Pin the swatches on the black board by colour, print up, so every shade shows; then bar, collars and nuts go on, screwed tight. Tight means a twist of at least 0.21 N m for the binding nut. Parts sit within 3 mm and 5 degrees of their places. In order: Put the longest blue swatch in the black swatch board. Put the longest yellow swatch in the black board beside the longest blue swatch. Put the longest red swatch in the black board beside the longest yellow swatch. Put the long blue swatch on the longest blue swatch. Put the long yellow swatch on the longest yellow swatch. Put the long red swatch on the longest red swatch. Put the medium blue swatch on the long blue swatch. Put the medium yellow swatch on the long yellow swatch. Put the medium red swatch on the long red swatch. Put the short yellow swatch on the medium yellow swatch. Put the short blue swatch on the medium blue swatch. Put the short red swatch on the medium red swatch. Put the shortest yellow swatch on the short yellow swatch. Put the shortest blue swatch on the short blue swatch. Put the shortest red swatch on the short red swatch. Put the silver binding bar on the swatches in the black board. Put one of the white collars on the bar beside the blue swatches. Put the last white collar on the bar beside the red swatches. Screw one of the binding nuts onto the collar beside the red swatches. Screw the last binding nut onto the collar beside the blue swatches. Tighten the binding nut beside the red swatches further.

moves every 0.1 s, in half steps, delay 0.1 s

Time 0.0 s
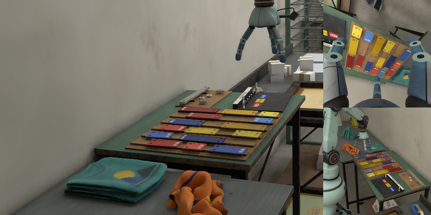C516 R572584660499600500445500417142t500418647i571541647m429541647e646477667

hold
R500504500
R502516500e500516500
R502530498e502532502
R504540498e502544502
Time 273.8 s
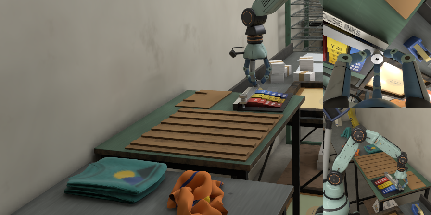C516 R584630769500600500543500590036t500474647i522513646m477513647e628525707

R500500500498382500500
R500500500498382500500
R500500500500384500500
R500500500500384500500
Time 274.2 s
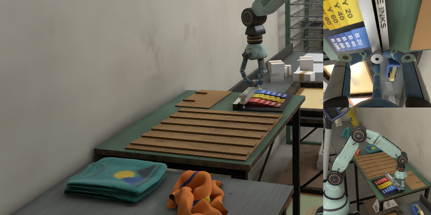C516 R584630769500600500456500590036t500474647i522513646m477513647e628526707

R500500500498382500500
R500500500498384500500
R500500500500384500500
R500500500500382500500
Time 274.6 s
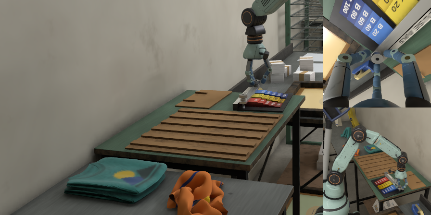C516 R584630769500600500401500512036t500474647i522513646m477513647e628526707

R500500500498382500500
R500500500498382500500
R500500500500384500500
R500500500500384500500
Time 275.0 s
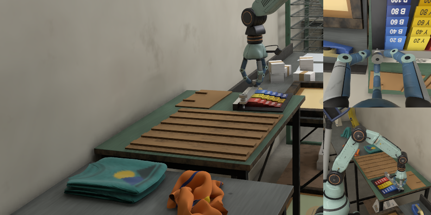C516 R584630769500600500429500430036t500474647i522513646m477513647e628526708

R500500500498382500500
R500500500498384500500
R500500500500396500500
R500500498500420502500
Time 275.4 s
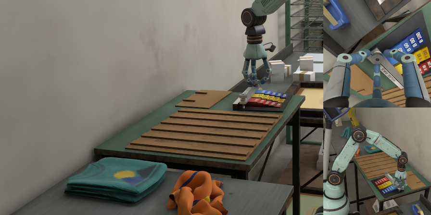C516 R584630769501600500509500400036t500474647i522513646m477513647e628526708

R500500498500454502500
R500500500500480500500
hold
hold
